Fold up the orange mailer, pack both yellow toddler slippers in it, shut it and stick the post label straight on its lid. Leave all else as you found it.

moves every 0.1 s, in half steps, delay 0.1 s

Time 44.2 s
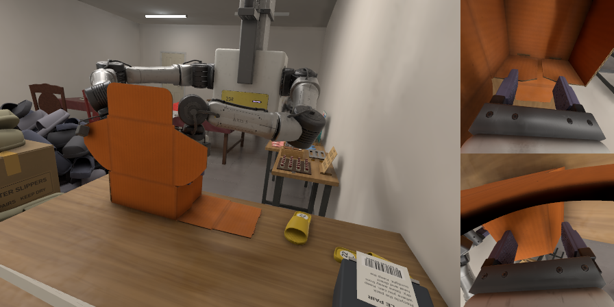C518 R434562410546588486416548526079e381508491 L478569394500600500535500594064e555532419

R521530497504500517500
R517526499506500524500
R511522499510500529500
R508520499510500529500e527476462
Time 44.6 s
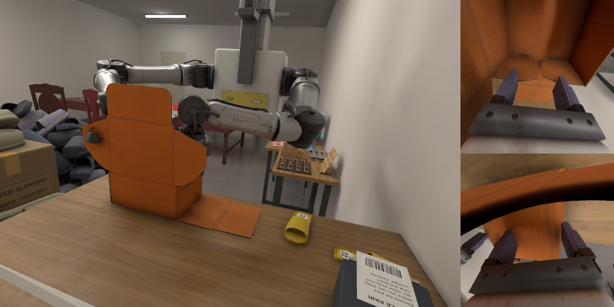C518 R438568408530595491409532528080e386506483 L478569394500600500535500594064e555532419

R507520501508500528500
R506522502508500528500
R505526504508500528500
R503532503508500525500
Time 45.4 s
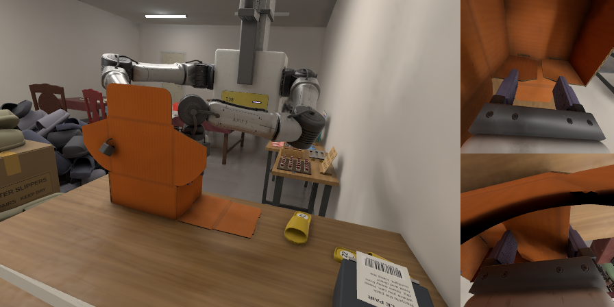C518 R439577408500600499405500530080e395503472 L478569394500600500535500594064e555532419

R502504504
R502504504502498501460
R495510506502498504460
R488518508504500508460
R482520509504500511500
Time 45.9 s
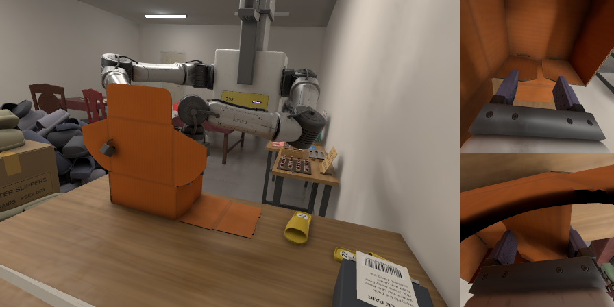C518 R438578408498600500404498529080e395504471 L478569394500600500535500594064e555532419

R484516507505500512500
R484512507505500512500
R484510507504500514460
R484506507503500513460
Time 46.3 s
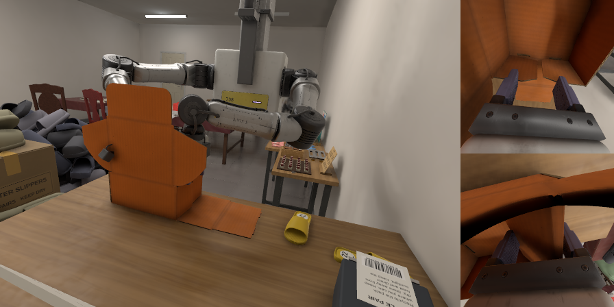C518 R435581409491600503405490529068e396504470 L478569394500600500535500594064e555532419

R486504507502500510460
R489502507502500507460
R493502505502500501490
R499502504500500494490
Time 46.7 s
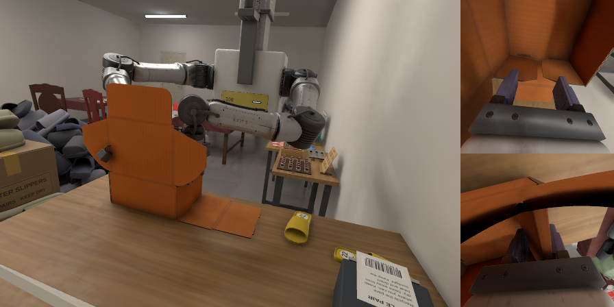C518 R431581410484599505406483529034e396503471 L478569394500600500535500594064e555532419

R499504504498502490490
R502506504498502490490
R503504503496500489491
R502502504497500487493
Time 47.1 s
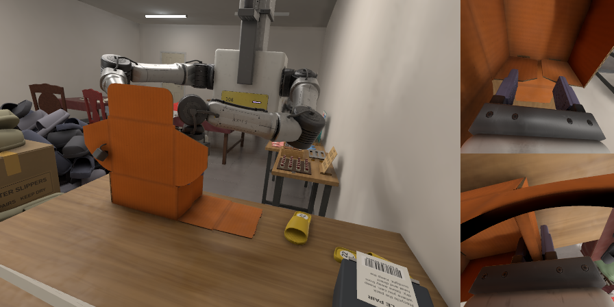C518 R431581410493600502405493529013e393505474 L478569394500600500535500594064e555532419

R500502503498500490494
R499502504498500496495
R497500503498500499495
hold
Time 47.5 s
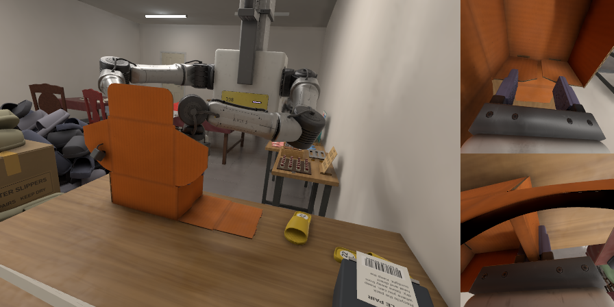C518 R431581410500600500404500529009e391506476 L478569394500600500535500594064e555532419

hold
R499506502500500500508
R497512503
R497520503
R497526503
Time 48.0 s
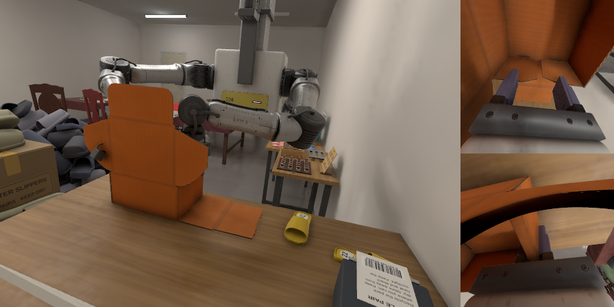C518 R431581410500600500404500529009e391506476 L478569394500600500535500594064e555532419

R499528504
R499526504
R499528504
R500528506
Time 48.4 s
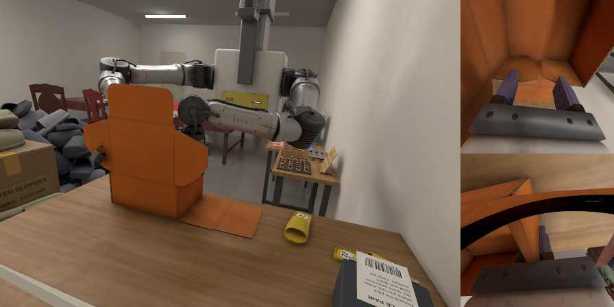C518 R431583410500600500404500529010e392507476 L478569394500600500535500594064e555532419

hold
hold
R500526506 L510486506500488500460
R500522506 L520464507502472501460
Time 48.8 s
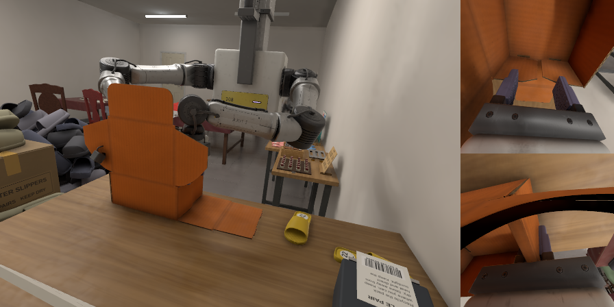C518 R431583410500600499404500529010e392507476 L478569394500600500535500594064e556532419

R500518506 L548468496502450504460
R500514506 L572492482503432505500
L586508478503424505460e582516499
L586508478505424507460e586500497
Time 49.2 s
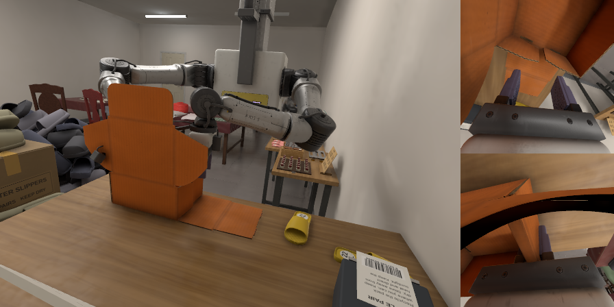C518 R431583410500600499404500529010e392507476 L490564392497600501494499600047e569534418

L587508477506422505460e584504503
L587510477507422504466e578514510
L583510479509424505500
L585510477509424505500
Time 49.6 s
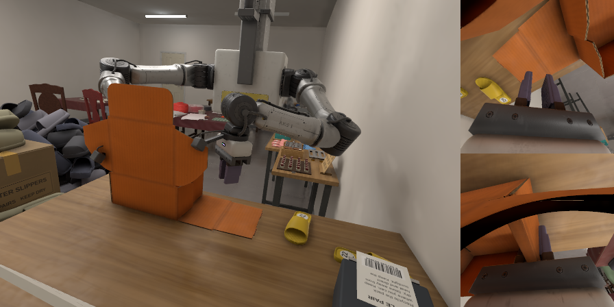C518 R431583410500600499404500529010e392507476 L508566387492600503441493580011e586537419

L582510477509426505500
L576514481509432502500
L558532486507448501500
L536552491504466501500
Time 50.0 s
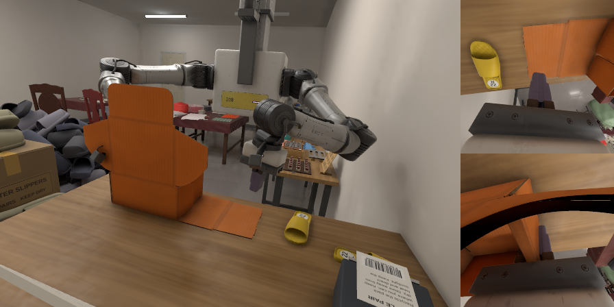C518 R431583410500600499404500529009e392507476 L525568381488599504409487539000e598540424

L517556499502484501500
L507546501
L502528501
hold
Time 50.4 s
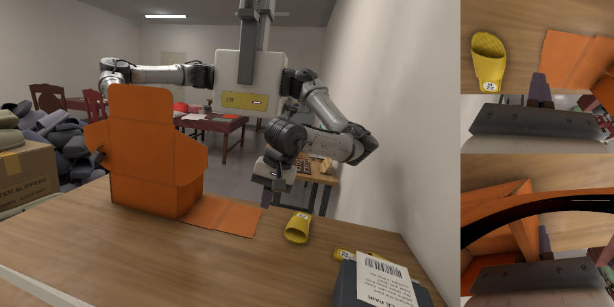C518 R431583410500600499404500529009e392507476 L528579380487599504405486529000e600545426

hold
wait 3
L502502504
hold
hold
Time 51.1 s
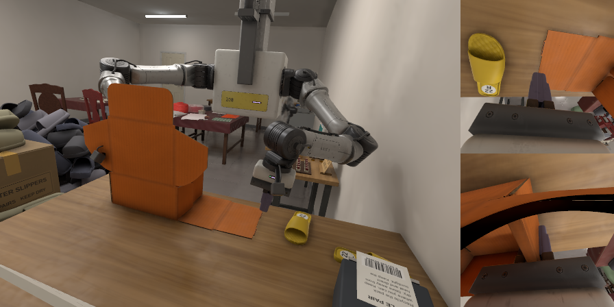C518 R431583410500600499404500529009e392507476 L528579381487599504405486529000e600545426

hold
R498514506499500492500 L503522500498500493500
R495514506497500485500 L503542500497500487500
R496514507497500487500 L500548503
L499540502500500497500
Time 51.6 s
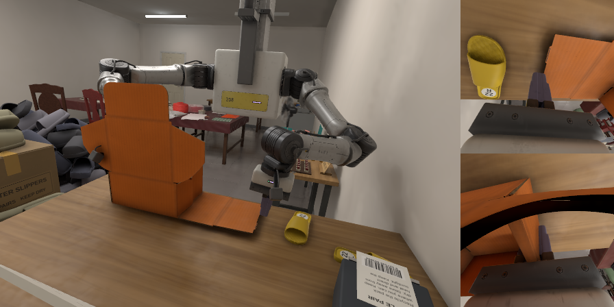C518 R430583410507600497405508529010e389508478 L528585380492600503405492529000e598547427

L495524503
L486508507
L488494505
L489484507500500503500
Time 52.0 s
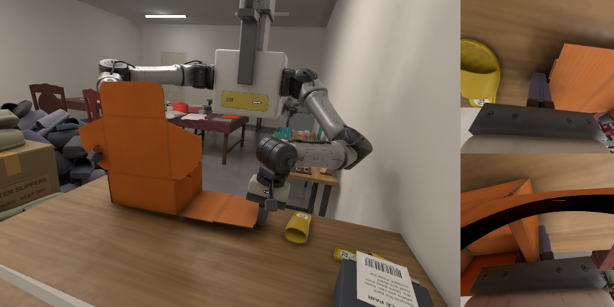C518 R430583410507600497405508529009e389508479 L527589381493600502405493529000e596548427

R502514504 L488474505502500504500
L488470505502500507500
L484466507502500510500e504486495
L482462509504500514500
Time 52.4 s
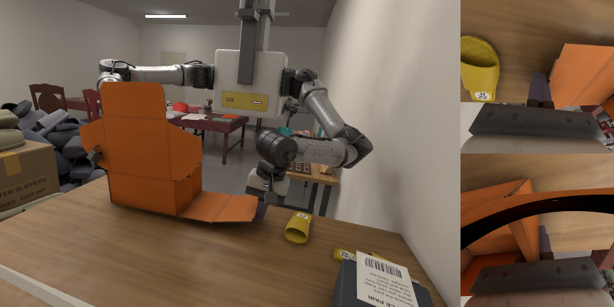C518 R430583410507600498405507529010e389508478 L526584381490599503405490529000e597547426

R503514505500500500500 L479460509505502519500
R505514504502500501500 L477460509506502524500
R505514504502500504500 L473460511506500521500
R505514504502500504500 L468460513506500518500
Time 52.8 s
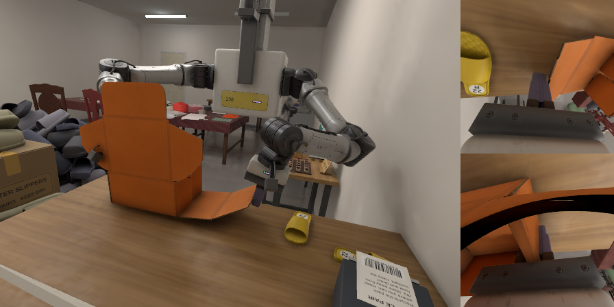C518 R430583410505600498404505529010e390507477 L521574382476597507407475528000e597545426

R505514504502500504500 L466460513506500515500
R505514504502500504500 L466462513506500515500
R505514504503500503500 L459458515504500517500
R503514505503500503500 L456456515504500517500
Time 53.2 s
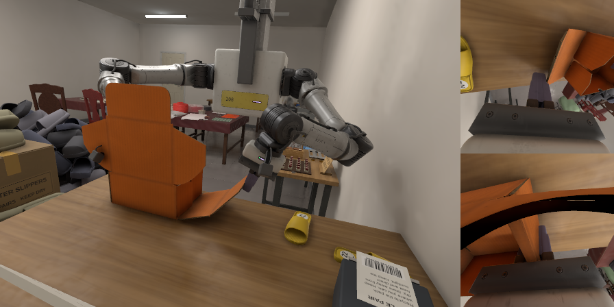C518 R430583410501600499404501529010e391507476 L514566385465593511411463527000e594544425

L450452516504500514500
L449452517504500511500
L446456517504500511500
L450464516502500510500
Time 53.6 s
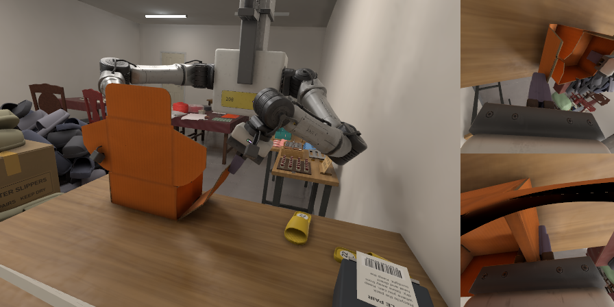C518 R431583410500600500404500529009e391507476 L503555388455589514415453526000e587543423

L471480510
L492494504500500503500
hold
hold
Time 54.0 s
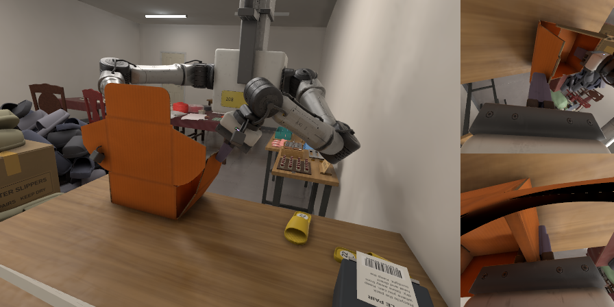C518 R431583410500600500404500529009e391507476 L497551389452587514417450525000e584543422

hold
L490500499500502500540
L478500498500502500540
L469502503500500500540
L469504508500500500540
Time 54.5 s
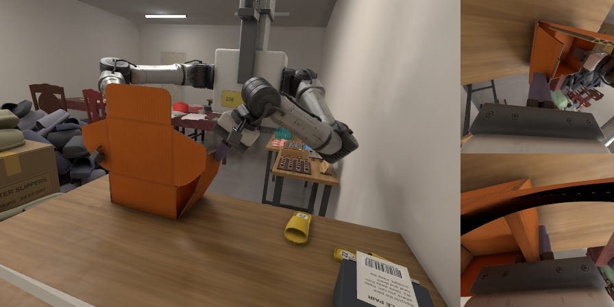C518 R431583410500600500404500529009e392507476 L494551389452587515417450526000e580542422

L466508513500500500540
L466512513500500500540
L464514512500500500540
L467516511501500498540
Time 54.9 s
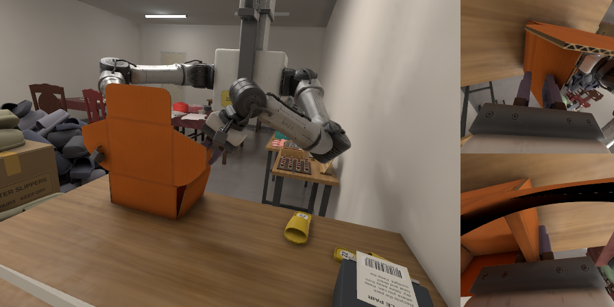C518 R431583410500600500404500529009e392507476 L487553391452586515417450526032e574543422

L468520513500500500540
L470526511500500500535
L471530512
L473532511
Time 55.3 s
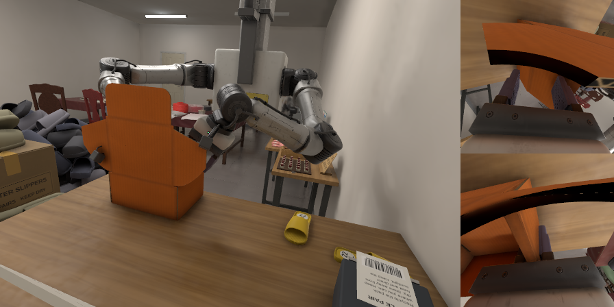C518 R431583410500600500404500529009e391507476 L480557393452587515417450526068e569545423

L473532511498500496500
L473530511496500492500
L477530509497500487500
L482528509496500483500
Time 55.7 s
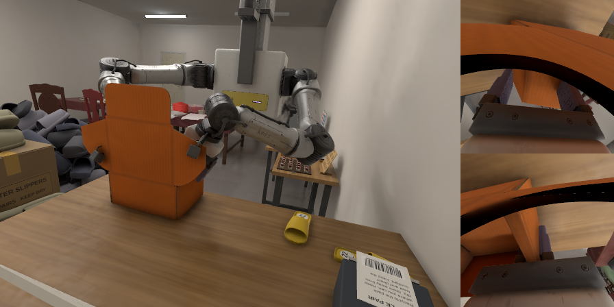C518 R431583410500600500404500529009e391507476 L474564395456589513415454526080e564546424

L488524505494500476500
L492522504490500471500
L495520503490500471500
L496520505492500472500
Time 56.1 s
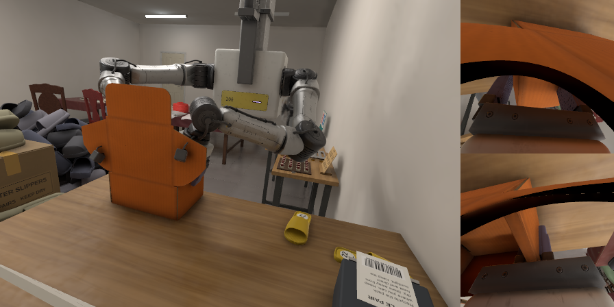C518 R431583410500600500404500529009e392507476 L471568396470595509409468528080e558543423

L497522503492500472500
L499526502492500472500
L500530503492500475500
L503530503492500478500
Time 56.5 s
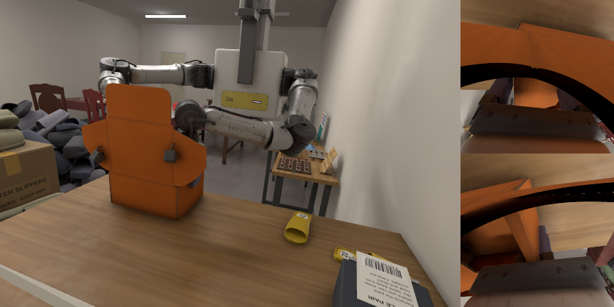C518 R431583410500600500404500529009e392507476 L470574396492600502405492530080e549539424

L503520503496500486500e484490500
hold
L502502501
hold
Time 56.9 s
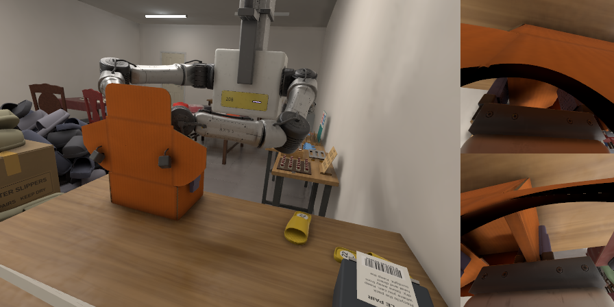C518 R431583410500600500404500529009e392507476 L470577397500600500405500530080e547538424

L502504501500500500460
L508510499498500496460
L515518497498500490460
L519520495497500487500
L520516498497500487460
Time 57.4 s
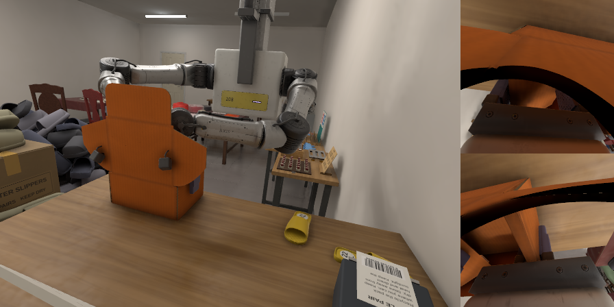C518 R431583410500600500404500529009e392507476 L472579396504600499405504530066e547538424

L518512497496500486490
L516512500496500486490
L512510502496502489490
L513508500498502490460
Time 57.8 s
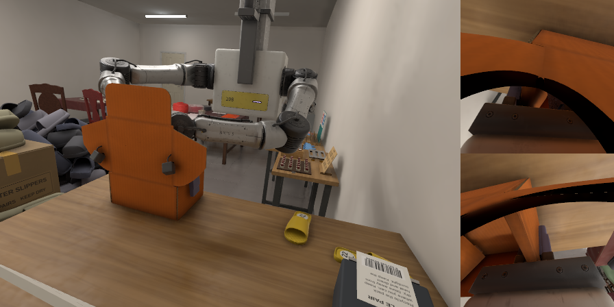C518 R431583410500600500404500529010e392507476 L475581395512599496405513529047e547537424

L515502497498500493460
L511500499500500497490
R502514504 L506500500501500498490
L504504501500500497490
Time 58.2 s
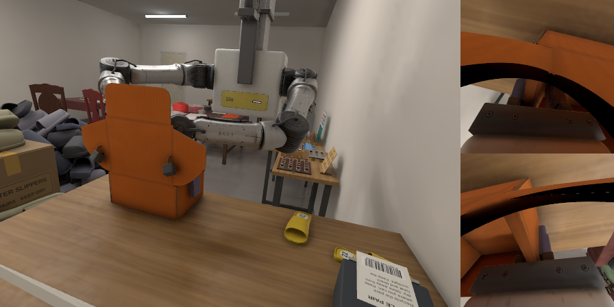C518 R430583410500600500404500530010e391507476 L477581394515599495406515529028e548537423

L502506504500500494490
L503502503498500496490
L500504503498500496490
L499504504498500496490
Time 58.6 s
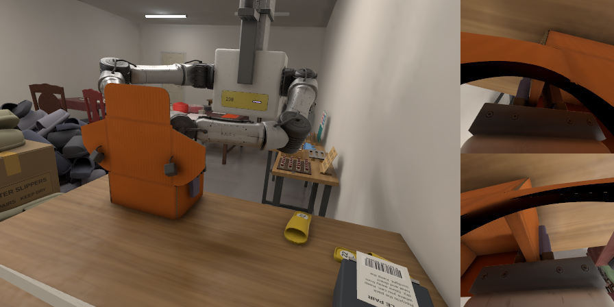C518 R430583410500600500404500530010e391507476 L478581394515599495406515529023e548538423

R500500503500500500500 L500500503500500500490
L500502503500500500490
R503502500 L499502502498500496492
L499502502498500496492
